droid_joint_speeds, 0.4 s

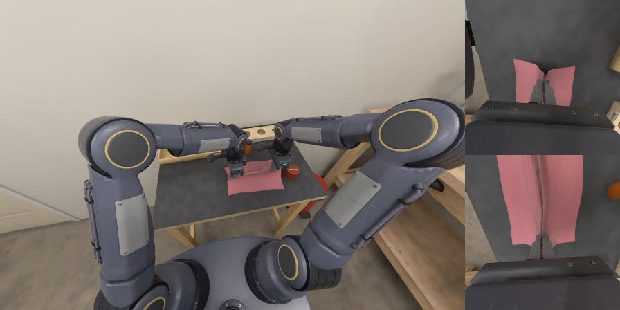R joints 5 18 2 111 -26 53 -78, 410 -265 47, 0 1 -100, 100 0 0, 3. L joints -36 47 8 90 -24 60 -32, 407 -85 47, 0 0 -100, 100 1 0, 4. Torso joints 449. Base. Head -10 50. Camera 48 -15 618, 63 -11 -77, -17 -98 0

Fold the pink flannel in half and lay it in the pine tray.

[-0.01, -0.05, 0.02, -0.03, 0.02, 0.08, -0.02, 0.96, -0.01, -0.04, 0.01, -0.03, 0.02, 0.07, -0.01, 0.95, 0.000, 0.000, 0.000, 0.000, 0.00, 0.00]
